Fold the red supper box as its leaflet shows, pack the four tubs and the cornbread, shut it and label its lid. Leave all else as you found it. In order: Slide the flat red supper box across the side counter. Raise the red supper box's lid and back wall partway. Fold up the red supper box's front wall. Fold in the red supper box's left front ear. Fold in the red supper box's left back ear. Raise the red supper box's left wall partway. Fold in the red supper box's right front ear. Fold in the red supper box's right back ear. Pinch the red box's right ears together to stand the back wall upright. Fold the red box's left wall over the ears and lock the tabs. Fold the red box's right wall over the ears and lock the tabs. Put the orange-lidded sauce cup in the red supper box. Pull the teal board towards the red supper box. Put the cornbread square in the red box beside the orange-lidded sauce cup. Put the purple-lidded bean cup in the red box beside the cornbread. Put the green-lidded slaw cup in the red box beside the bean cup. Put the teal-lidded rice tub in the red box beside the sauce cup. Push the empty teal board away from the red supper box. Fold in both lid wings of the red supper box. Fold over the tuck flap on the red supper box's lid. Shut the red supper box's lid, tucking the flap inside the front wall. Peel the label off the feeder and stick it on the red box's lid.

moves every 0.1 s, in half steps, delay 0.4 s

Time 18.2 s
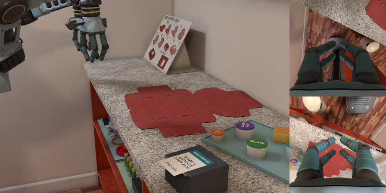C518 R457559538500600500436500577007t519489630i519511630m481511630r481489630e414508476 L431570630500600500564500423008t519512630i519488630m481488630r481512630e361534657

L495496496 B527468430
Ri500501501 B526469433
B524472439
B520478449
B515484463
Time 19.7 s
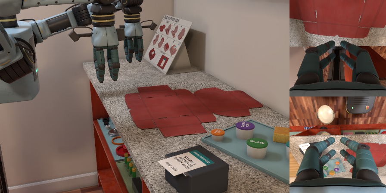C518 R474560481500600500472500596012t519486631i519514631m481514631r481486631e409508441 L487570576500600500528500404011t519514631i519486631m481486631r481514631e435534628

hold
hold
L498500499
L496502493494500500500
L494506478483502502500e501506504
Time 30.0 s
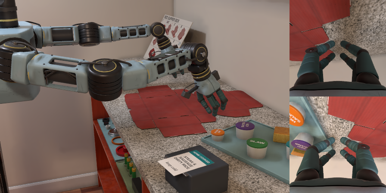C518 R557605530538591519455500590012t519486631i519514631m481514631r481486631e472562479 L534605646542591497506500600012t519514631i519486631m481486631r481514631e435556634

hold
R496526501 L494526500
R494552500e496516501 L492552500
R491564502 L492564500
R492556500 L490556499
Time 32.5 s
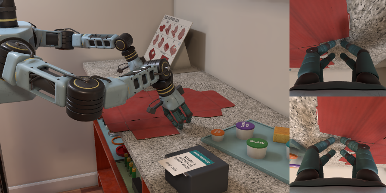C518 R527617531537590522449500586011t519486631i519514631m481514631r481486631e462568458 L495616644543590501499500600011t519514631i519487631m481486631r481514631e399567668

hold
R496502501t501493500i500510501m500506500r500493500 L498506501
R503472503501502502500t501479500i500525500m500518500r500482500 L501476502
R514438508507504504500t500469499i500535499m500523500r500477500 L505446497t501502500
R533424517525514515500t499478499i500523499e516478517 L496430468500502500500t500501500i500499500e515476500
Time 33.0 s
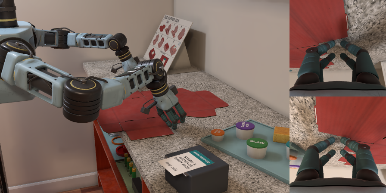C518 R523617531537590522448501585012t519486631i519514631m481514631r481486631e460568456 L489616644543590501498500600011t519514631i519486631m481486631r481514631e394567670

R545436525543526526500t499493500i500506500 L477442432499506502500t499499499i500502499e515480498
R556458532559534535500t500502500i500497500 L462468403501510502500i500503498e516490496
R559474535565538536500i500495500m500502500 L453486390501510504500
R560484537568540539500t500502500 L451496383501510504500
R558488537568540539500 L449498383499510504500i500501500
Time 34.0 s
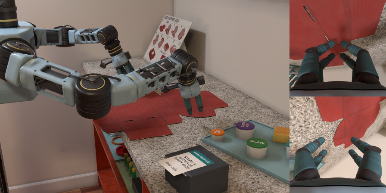C518 R540602542520575563489438578061t519461631i519539631m481538631r481462631e465568465 L479605616540592498506499600012t518514631i519486631m481486631r481514631e400564669

R502522507508506502500 L447498382499512504500e567508444
L447498382499512504500e569504436
R496500501 L447500384501512504500
L449506389501510504500
L455516399499510504500
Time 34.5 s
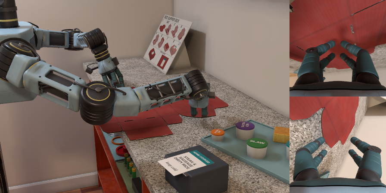C518 R548607549521556580515417554061t519461631i519538631m481538631r481462631e466576473 L467605590537593495514500599011t518514631i519486631m481486631r481514631e412567661

L467536429
L481552464
L491544489
hold
hold
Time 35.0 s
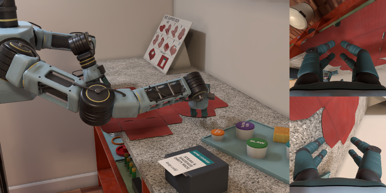C518 R548607549522556580515417554061t519461631i519538631m481538631r481462631e466577473 L457607564533594493522499598011t518514631i519486631m481486631r481514631e427568644

hold
hold
hold
hold
L501500504
R495496503
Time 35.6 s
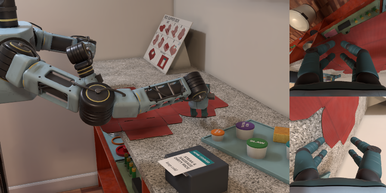C518 R548607549522556580515417554061t519461631i519538631m481538631r481462631e466577473 L455614561533594492523500597011t518514631i519486631m481486631r481514631e428572641

hold
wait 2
R499502498 L498510493500502500500
R499504496 L499522489
R498506493 L499524489
R498506493 L499518496
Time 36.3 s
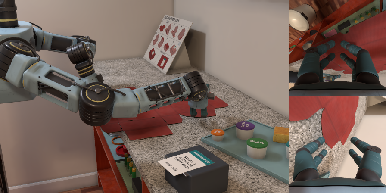C518 R548607549522556580515417554061t519461631i519538631m481538631r481462631e466577473 L456614562533594492523500597011t518514631i519486631m481486631r481514631e428572641

R498508493 L498512499
R498508493 L498512501
R498508493 L498512501
R497506497 L498512501t500500501
R490502520
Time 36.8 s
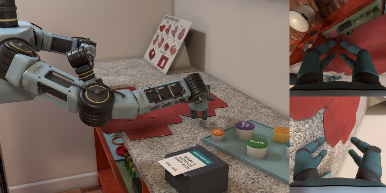C518 R548608548522556580515417554061t519461631i519538631m481538631r481462631e465577472 L456617560533594492524500597011t518514631i519486631m481486631r481514631e428574640

R483500547 Lt501500501
R477498568
R476498574e508498523
R476496574
R475498568 Lt500501500
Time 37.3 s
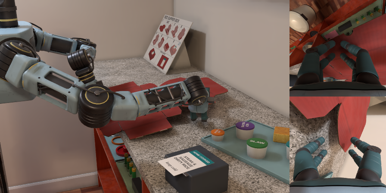C518 R547610549522556580515417554061t519461631i519538631m481538631r481462631e465578472 L456619560533594492524500597011t518514631i519486631m481486631r481514631e428575640

R481498547
R490498522 L498498499t500502500
L498486499
L498472499
L499462502
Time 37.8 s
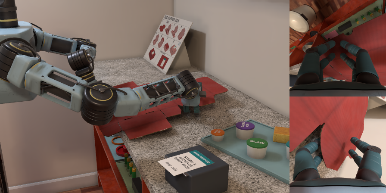C518 R543610564522556580515417554061t519461631i519538631m481538631r481462631e467578477 L456619560533594492524500597010t519513631i519486631m481486631r481514631e428575640

L500460506496496499500
L509462521484482500500t500499500
Rt500501500 L517470538469466500500
L525482554456452501500
L530494564450442501500
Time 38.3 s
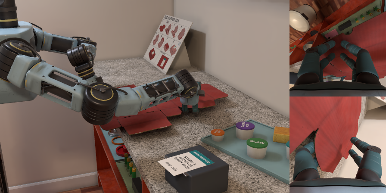C518 R542610566522556580515417554061t519461631i519538631m481538631r481462631e467579478 L456615560533594492524500597012t519515631i519486631m481486631r481514631e429573640

L533498569446438500500
L533500569444436499500
L533500569444436499500
L533502569444436501500
L534502567442438501500e407502545
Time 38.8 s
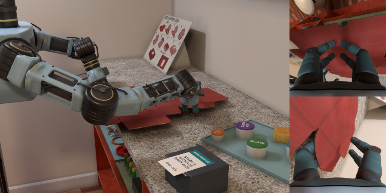C518 R542610566522556580515417554060t519462631i519538631m481538631r481462631e467579478 L461610570537590477492528596011t519514631i519486631m481486631r481514631e419576651

Rt499500501 L532508565446440500500
L524526550459454499500
L514544531473470499500
L505546514
R496496499501498498500 L501536504
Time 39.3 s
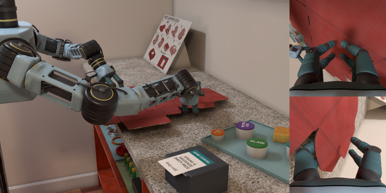C518 R542610566522556580515417554060t519462631i519538631m481538631r481462631e467579478 L470610585552576461451564559011t519514631i519486631m481486631r481514631e397580665

R488488499503482482500 L498522501
R480476499506464462500t501501499 Lt500504501r500504502
R471462494508452448500 Lt500506502r500507503
R463452490509448444500t501502499 Lt500508503r500509504
R458448487509448442500 Lt499509503r500511504
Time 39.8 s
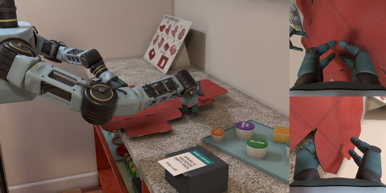C518 R542610566522555580513417554061t518461632i519538631m481538631r481462631e467579478 L473617590560569460442572538007t519510630i519486631m481486631r481510629e387582667

R455448484507448442500 Lt499511504r500512505
R451454481506450441500t500502500 Lt499512504r500514505
R446456479502452440500e489496470 Lt499513504r500515505
R434458476500454440500t500503500e484494458 Lt499514504r500516505
R422458473498456437500r500501501e479494449 Lr500517505
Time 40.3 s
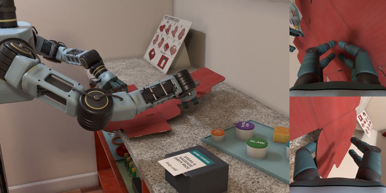C518 R534601564511543590461419544061t519461631i519538631m481538631r481462631e464582475 L472617590560569460442572538006t519508629i519486631m481486631r481507628e386582668

R410464471498460439500e471498440 Lt500514504r500517506
R403470469497464443500r500502501e464496434 Lt500515504r500518505
R397482468496466445500t499504500e457492430 Lt500515504r500518505
R393494467494470447500
R395510467493472448500r500501500 Lt500514504r500517504
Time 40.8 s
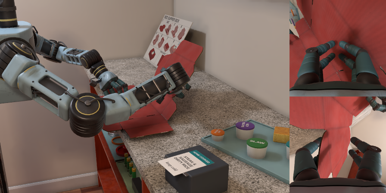C518 R520591559499540591416450521062t519461631i519538631m481538631r481461631e460582466 L473617590560569460442572538008t518511630i519486631m481486631r481510629e387581667

R397526468491476448500t500504500
R403542469493478450500r500500499
R410550471492480452500
R441538482494484469500
R471518492r500499500 Lr500517503
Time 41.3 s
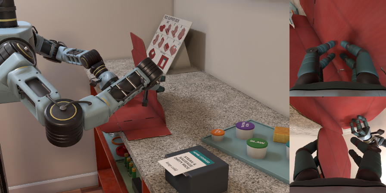C518 R497590551497546589400491501061t518461631i519538631m481538631r481462632e449580449 L473616590560569459443572538011t519514631i519486631m481486631r481513631e387581667

R492504498499496498500
hold
hold
hold
hold
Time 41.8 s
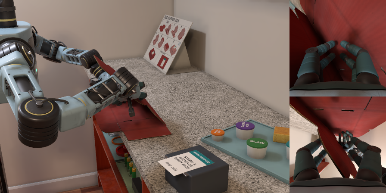C518 R483597546499550587402517489060t518462631i519538631m481538631r481462631e438574438 L473616590560569459443572538011t519514631i519486631m481486631r481513631e387581667

Lr500517503
Rt501502499
hold
R505496505501502504500t501501500
R533478515503508519500t500501500 Lr500518503
R565458526504516538500
R592452535507520552500e568534568 Lt499513503
R601460540507524558500t500499500
R607476541507526558500
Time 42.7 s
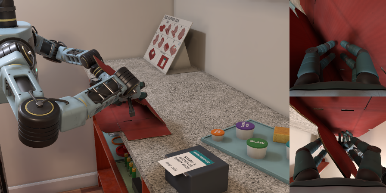C518 R484597546499549587402516490059t519463631i519538631m481538631r481462631e438574438 L473616590560569459443572538011t519514631i519486631m481486631r481514631e387581667

R609490542505528557500t500499501
R607508541505532557500
R604522539503536559500
R596532526500540560500 Lr500517504
R585532509497540557500
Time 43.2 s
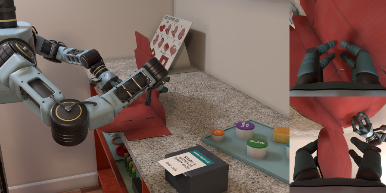C518 R505589554494543590403475505060t519462631i519538631m481538631r481462631e452581452 L473616590560569459443572538011t518514631i519486631m481486631r481514631e387582667

R560516469498530539500e511484507
R539496432499518518500
R526482405
R518478403
R512484433 Lt500513503
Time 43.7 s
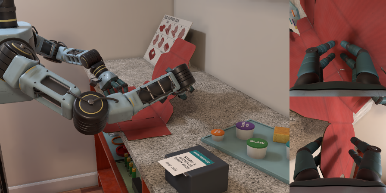C518 R527593559499540592429435527060t519462632i519538631m481538631r481462631e462582470 L473616590560569459443572538011t518514631i519486631m481486631r481514631e387582667

hold
hold
R499500502
hold
hold
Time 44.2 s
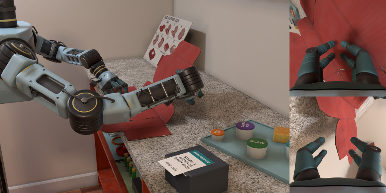C518 R532590541502540592433432531060t519462632i519538631m481538631r481462631e461579463 L473616590560569460443572538011t519514631i519486631m481486631r481514631e387582667

hold
hold
R501502502
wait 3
R452496500481508501500t500501499i500498500m500498500r500502500 L501486502504502501500
R405494497463514500500t500504499i500493500m500493500r500507500 L505458504510508503500
R367492495451516499500t500501500i500499500m500499500r500501500e445450398 L519446507530526504500r500515503
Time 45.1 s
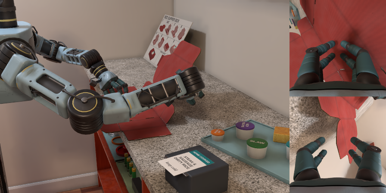C518 R532590541502540592433432531060t519462632i519538631m481538631r481462631e461579463 L473616590560569460443572538011t519514631i519486631m481486631r481514631e387582667

R355494498447514498500t500499500m500501500e456438420 L529446506548544507500t500498500r500501500
R359502507440502492500 L540460505560556508500t500490497r500489497
R367512516435490487500 L544470506564560509500t500489497r500486497
R381520526429476479500 L546480506566562510500r500489497
R391524535428468474500 L544490508564560509500
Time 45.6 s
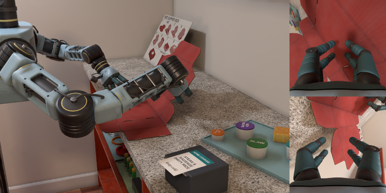C518 R520590541508556582436440548054t519465631i519535631m481534631r481465631e454575451 L474611591557573461444569546023t519526634i519486631m481486631r481528635e391579667

R400526539429460472500 L534518505554550508500
R408526541431456473500 L524546504540536505500t500499500
R411528544431454473500e571488629 L512544503524520502500
R409530546431454471500e565466634
R402538540437454464500e553442634
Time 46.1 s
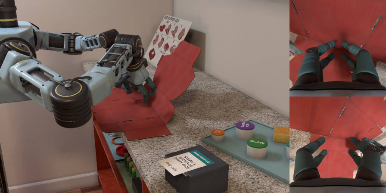C518 R492594544514587547426478564058t519463631i519537631m481537631r481463631e456567450 L484605593537591480474531591012t519515631i519486631m481486631r481515631e413571659

R395548529446452456500e539426631
R388560515462454448500e521428630 Le498506499
R392566502479458449500e506438632 Le500498500
R424546496491472464500e500460591
R462524494e499482543
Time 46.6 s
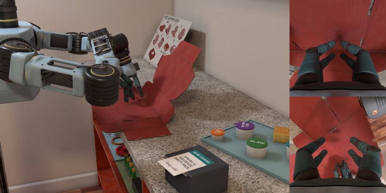C518 R471601553527596504409524534058t519463631i519537631m481537631r481463631e471562477 L488612594532594491489513599011t519514631i519486631m481486631r481514631e419570654

hold
hold
hold
hold
hold
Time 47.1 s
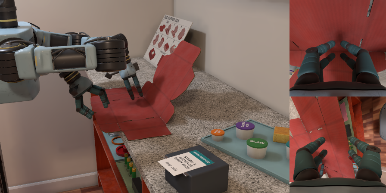C518 R453612555557582498418557503058t519463631i519537631m481537631r481463631e473551502 L487612594532594491489513599011t519514631i519486631m481486631r481514631e419570654

hold
R497498497 L499500498
hold
hold
hold
R494528498e499492510 L497516497
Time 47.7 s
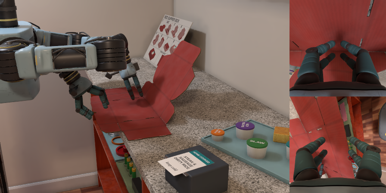C518 R453612554556583498417556503058t519463631i519537631m481537631r481463631e473551502 L487612594532594491489513599011t519514631i519486631m481486631r481514631e419570654

R494554498e495484526 L495530496500502500500
R510558503500502500500e496476522 L497536497
R527538507e499476504 L496528499
R531504508 L496518499
R526474505501496504500
R523450506501488513500 L499516496t501504502
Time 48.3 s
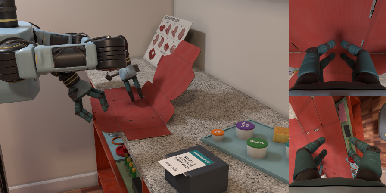C518 R452617554556583498417556503058t519463631i519537631m481537631r481463631e473550504 L487615593532594491489513599011t519514631i519486631m481486631r481514631e418571654

R525440509499478518500
R534440513500472523500e500478417 Lt502505503
R543444518499468527500m500495500e498490417 Lt502505503
R551450520497468528500m500493500e495490428 Lt502506503
R558458522497470526500m500492500 Lt502506503
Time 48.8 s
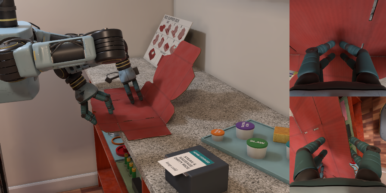C518 R458617556554584499416554501058t519463631i519537631m481539631r481463631e473544501 L487616594532594491490513599008t518511629i519486631m481486631r481514631e418572654

R562468523499478520500i500498500m500492500 Lt502507503
R566478522498488514500i500497500m500492499 Lt503507504
R567492520499496510500i500495500m500491499 Lt503508504
R568506518498500508500
R566522518498500506500i500495500m500491499
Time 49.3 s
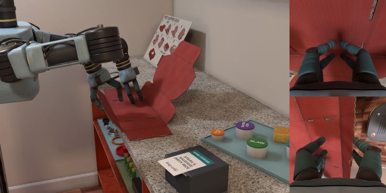C518 R466606560535593507409536479061t519463631i519539631m481541631r481463631e472540486 L487616593532594492490512599009t518512630i519486631m481486631r481514631e418572654

R558530516i500495500 Lt503508503
R539524510m500492500 Lt503509503
R519512505i500496501m500492500 Lt503509504
Ri500495501 Lt502510504
hold
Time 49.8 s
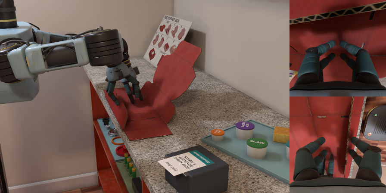C518 R481605564525596507407526474060t519463631i519538631m481538631r481463631e472542485 L487616593532594492490512599009t518512631i519486631m481486631r481514631e418572654

Ri500494500
R504504501500502500500 Lt503510503
Rm500491500
Ri500493499
R504502501501500498500 Lt503511503
